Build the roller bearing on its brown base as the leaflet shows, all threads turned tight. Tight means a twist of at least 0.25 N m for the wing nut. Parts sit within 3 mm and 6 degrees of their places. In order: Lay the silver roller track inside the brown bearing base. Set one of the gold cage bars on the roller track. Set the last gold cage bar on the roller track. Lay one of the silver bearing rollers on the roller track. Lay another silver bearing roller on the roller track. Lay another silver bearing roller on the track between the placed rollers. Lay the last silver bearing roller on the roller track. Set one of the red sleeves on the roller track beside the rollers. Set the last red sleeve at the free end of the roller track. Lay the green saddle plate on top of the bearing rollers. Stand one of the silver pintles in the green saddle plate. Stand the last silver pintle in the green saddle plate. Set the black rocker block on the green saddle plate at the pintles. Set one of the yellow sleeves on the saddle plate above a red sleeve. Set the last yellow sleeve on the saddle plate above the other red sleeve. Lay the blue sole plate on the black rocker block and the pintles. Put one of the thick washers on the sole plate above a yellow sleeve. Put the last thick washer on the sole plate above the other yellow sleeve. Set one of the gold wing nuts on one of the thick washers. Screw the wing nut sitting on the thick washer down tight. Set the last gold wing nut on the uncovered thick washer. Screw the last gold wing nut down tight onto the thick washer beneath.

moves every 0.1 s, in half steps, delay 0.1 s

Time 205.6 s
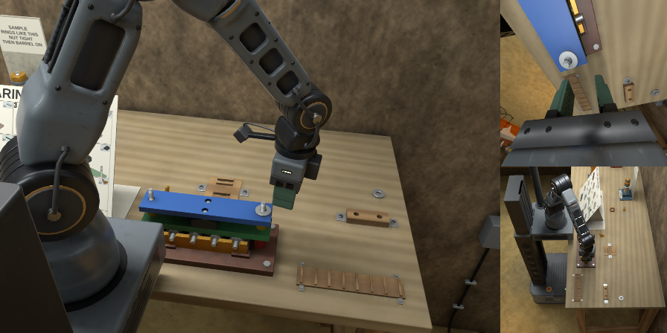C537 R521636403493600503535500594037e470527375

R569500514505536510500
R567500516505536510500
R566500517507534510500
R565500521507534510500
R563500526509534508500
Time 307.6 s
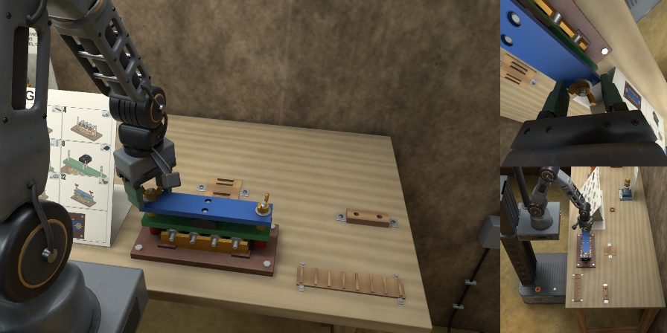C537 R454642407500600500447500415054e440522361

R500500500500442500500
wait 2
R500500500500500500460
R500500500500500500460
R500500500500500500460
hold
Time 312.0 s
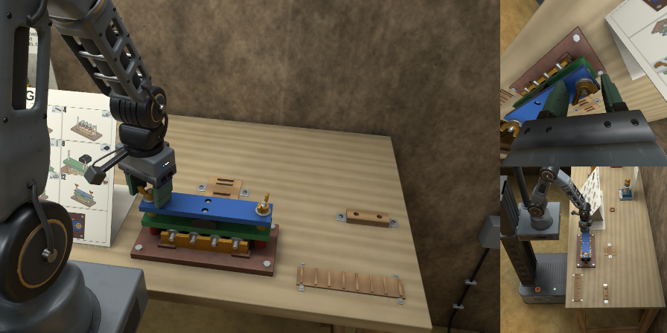C537 R454642407500600500411500546054e440522362

R500498500500400500500
R500498500500402500500
R500500500500402500500
R500500500500402500500
R500500500500402500500
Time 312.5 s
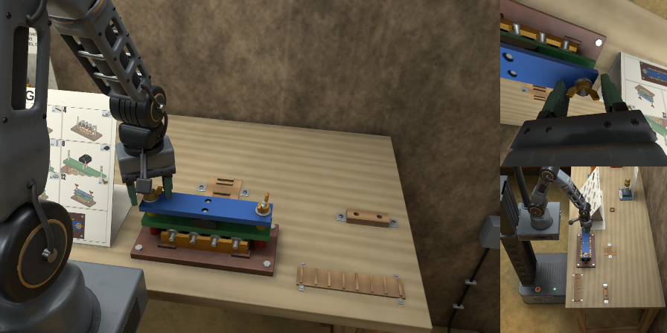C537 R454642407500600500410500456054e440522361

R500500500500402500500
R500500500500408500500
R500500500500442500500
R500500500500480500500
hold
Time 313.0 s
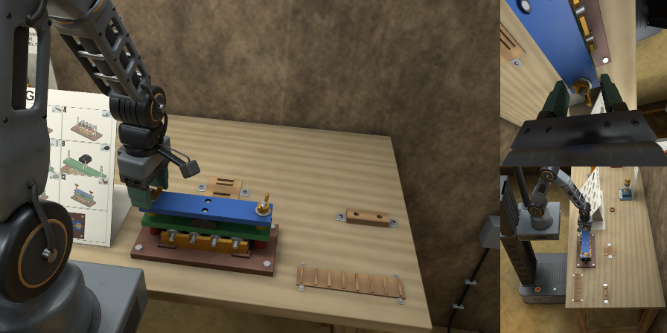C537 R454642407500600500470500405054e440522361

R500500500500500500460
R500500500500500500460
R500500500500500500460
R500500500500500500461
hold
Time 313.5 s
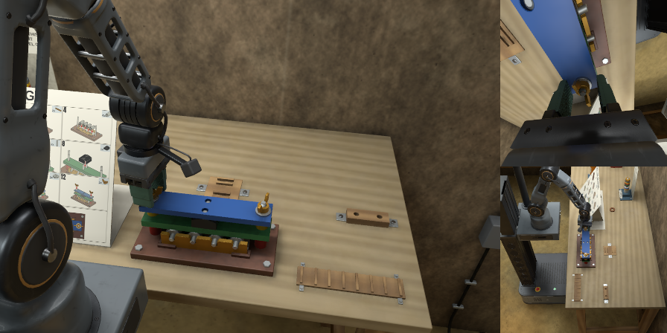C537 R454642407500600500470500405033e440522361

hold
hold
hold
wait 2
R500500497500534500500
R500500497500568500500
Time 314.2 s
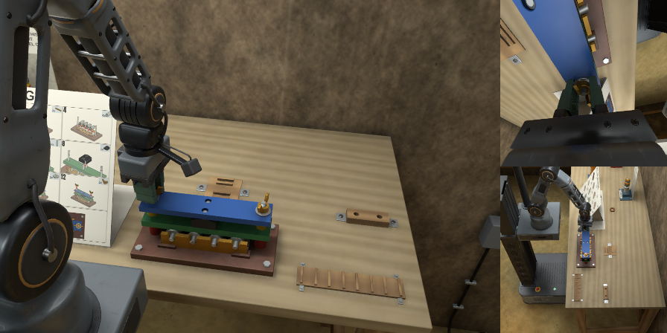C537 R454642408500600500470500405020e440522361

R500500497500580500500
R500500497500582500500
R500500497500582500500
R500500497500580500500
R500500497500572500500
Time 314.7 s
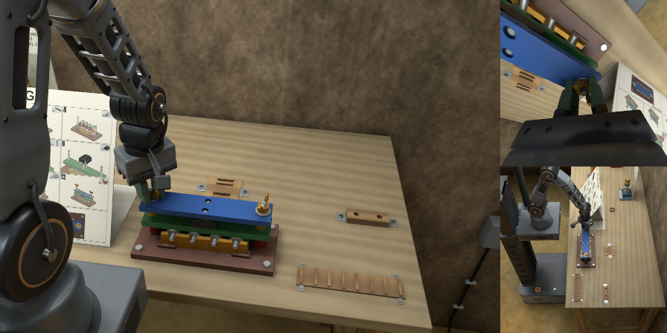C537 R454642408500600500416500445020e440522362

R500500497500562500500
R500500497500556500500
R500500497500556500500
R500500497500556500500
R500500497500554500500
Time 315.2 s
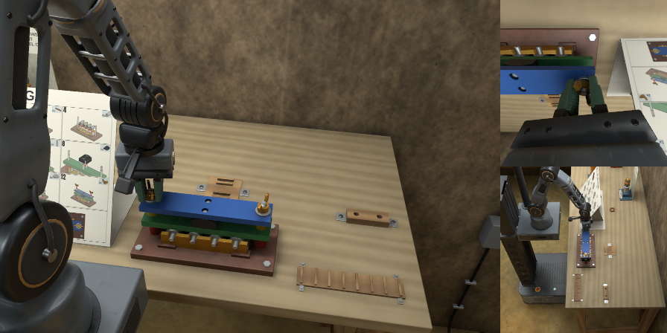C537 R454642408500600500400500505020e440522362

R500500497500554500500
R500500497500556500500
R500500497500556500500
R498500496500556500500
R499500499499556501500
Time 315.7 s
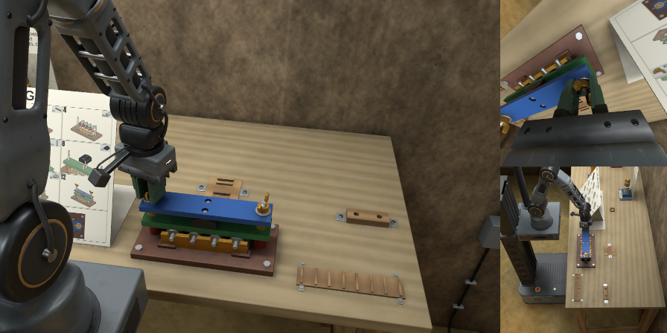C537 R454642408500600501413500548021e440522361

R499500499499554501500
R499500499500540500500
R499500499500528500500
R499500499500522500500
R500500500500496500500
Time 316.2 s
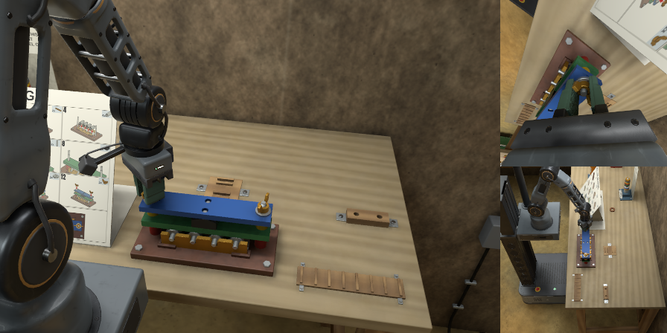C537 R454642408500600500438500578021e440522361

hold
hold
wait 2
R500500500500498500515
hold
hold
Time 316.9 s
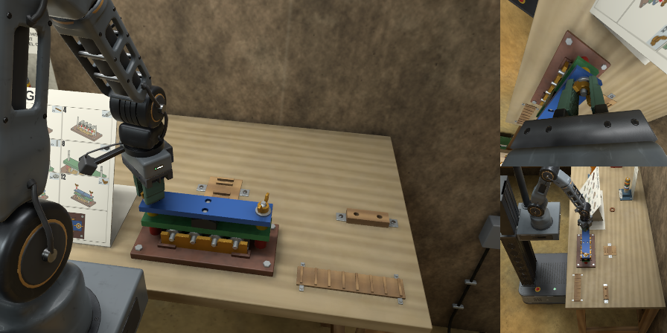C537 R454642408500600500437500578021e440522362

hold
hold
hold
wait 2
R500482500
R500462500
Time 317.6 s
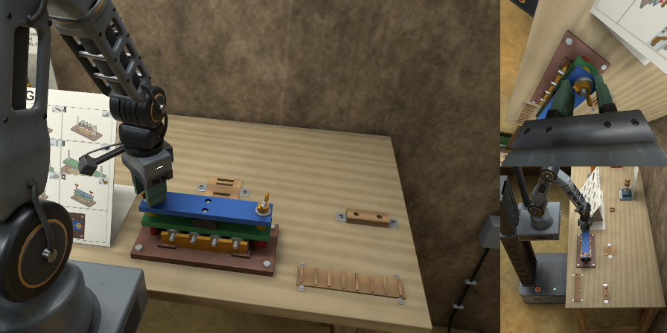C537 R454642408500600500436500577036e440522360

R500446497
R500436494500500500540
R500424489500500500540
R498420482500500500540
R498428482500500500540
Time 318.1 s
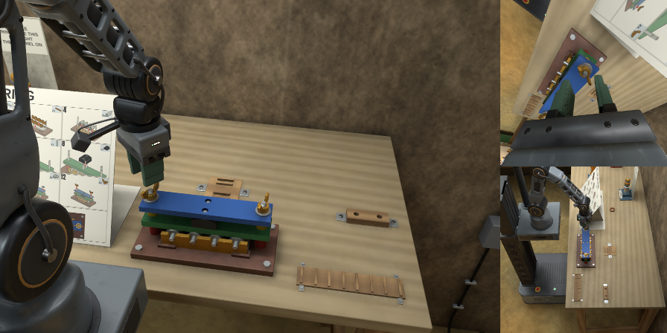C537 R454627406500600501436500577036e436518348

R498442485500500500540
R498458490499500501540
R498472493
R500488497
hold
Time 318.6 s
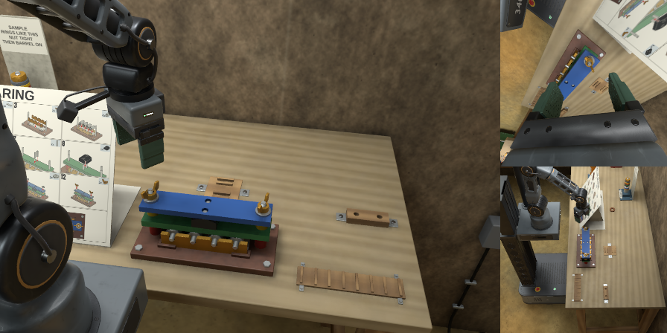C537 R453612402499600500436499577080e432516335

R500500500
hold
hold
hold
hold
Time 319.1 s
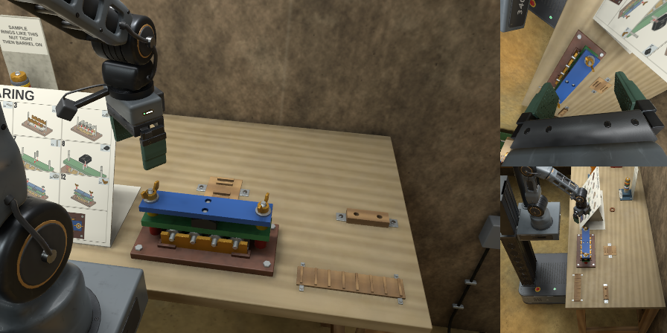C537 R453612402499600500436499577093e432516334

hold
hold
hold
hold
hold
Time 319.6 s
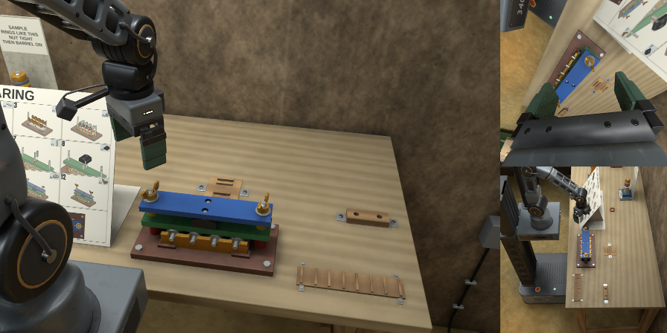C537 R453612402499600500436499577093e432516334

done
